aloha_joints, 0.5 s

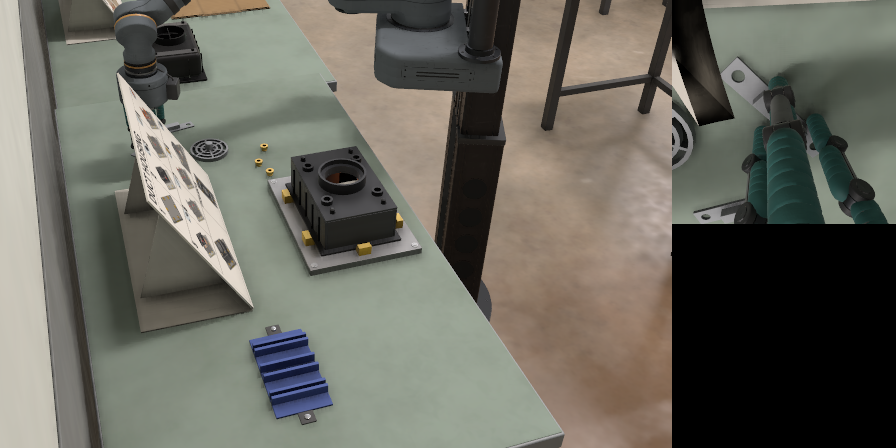R joints -6 -30 68 51 -19 71 -135, 619 315 20, 0 1 -100, 48 88 1, 40. Torso joints 828. Base. Camera 160 1778 998, 3 -79 -61, -100 -6 2
[-0.108, -0.522, 1.191, 0.895, -0.331, 1.235, -2.358, 0.31, 0.828, 0.000, 0.000, 0.000]

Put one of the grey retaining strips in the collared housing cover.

[-0.107, -0.524, 1.191, 0.897, -0.330, 1.233, -2.357, 0.10, 0.828, 0.000, 0.000, 0.000]
